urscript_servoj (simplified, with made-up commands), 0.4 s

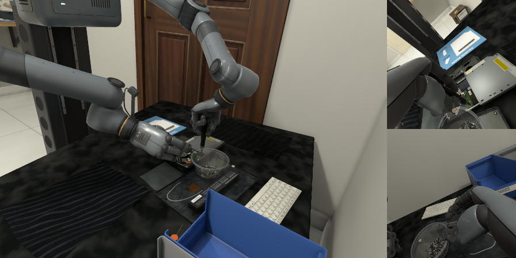R joints 36 48 -73 101 152 32 -17, 545 -19 634, 30 81 -50, 94 -35 1, 8, tips 17 29 123, 25 64 125, 6 44 75, -13 40 67. L joints 62 25 -76 56 101 -97 -138, 524 129 617, -1 -2 -100, 100 4 -1, 8, tips 17 -34 123, 25 -58 124, 6 -59 124, -14 -43 56. Torso joints 526. Base. Camera 883 -468 960, -50 74 -44, 81 59 7
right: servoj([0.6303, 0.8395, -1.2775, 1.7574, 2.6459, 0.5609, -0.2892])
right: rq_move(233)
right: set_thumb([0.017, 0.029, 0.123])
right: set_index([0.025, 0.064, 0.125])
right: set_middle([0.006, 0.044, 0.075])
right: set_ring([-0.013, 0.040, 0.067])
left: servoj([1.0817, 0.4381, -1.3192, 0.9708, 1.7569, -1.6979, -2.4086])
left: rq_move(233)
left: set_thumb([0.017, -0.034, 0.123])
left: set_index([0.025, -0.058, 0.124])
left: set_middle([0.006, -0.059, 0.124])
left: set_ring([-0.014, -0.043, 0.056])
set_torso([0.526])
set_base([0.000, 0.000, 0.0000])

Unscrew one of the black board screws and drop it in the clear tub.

right: servoj([0.6305, 0.8378, -1.2779, 1.7555, 2.6457, 0.5610, -0.2896])
right: set_middle([0.006, 0.044, 0.074])
right: set_ring([-0.013, 0.040, 0.066])
left: servoj([1.0591, 0.4920, -1.2966, 1.0117, 1.8136, -1.6195, -2.2655])
left: rq_move(255)
left: set_thumb([0.023, -0.071, 0.105])
left: set_index([0.022, -0.038, 0.114])
left: set_middle([0.006, -0.040, 0.113])
left: set_ring([-0.013, -0.042, 0.057])
set_base([0.000, 0.000, -0.0002])
